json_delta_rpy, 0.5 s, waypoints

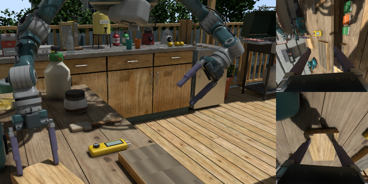R 339 -397 44, 28 4 -96, -13 99 0, 80. L 319 87 168, -3 -79 -61, -1 61 -79, 80. Camera 1005 -446 431, -85 43 -29, 45 89 1

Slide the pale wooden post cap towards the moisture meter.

{"right": {"position": {"x": -65.5, "y": 41.5, "z": -4.9}, "rotation": {"roll": 0.2, "pitch": 0.5, "yaw": -16.3}}, "left": {"position": {"x": -1.0, "y": 0.6, "z": -0.3}, "rotation": {"roll": 0.0, "pitch": 0.1, "yaw": 0.0}}}
